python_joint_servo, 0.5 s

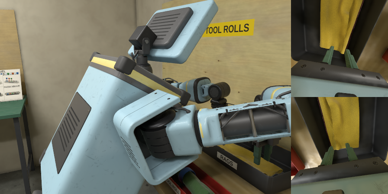R joints 141 44 -115 110 99 -71 -28, 504 -206 75, 6 6 -100, 100 -2 6, 39. L joints 116 16 -82 93 83 -94 -16, 512 17 75, 5 -4 -100, -100 4 -5, 36. Torso joints 346. Base. Camera -189 -721 501, 41 88 -24, 91 -42 -2
right.servo_j([2.468, 0.770, -2.006, 1.913, 1.723, -1.240, -0.480])
right.gripper.move(0.039)
left.servo_j([2.016, 0.281, -1.428, 1.627, 1.443, -1.635, -0.278])
left.gripper.move(0.036)
torso.move(0.346)
base.move(0.000, 0.000, 0.000)

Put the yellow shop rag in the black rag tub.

right.servo_j([2.558, 0.781, -1.970, 1.905, 1.816, -1.321, -0.509])
right.gripper.move(0.050)
left.servo_j([2.099, 0.300, -1.388, 1.636, 1.531, -1.689, -0.279])
left.gripper.move(0.050)
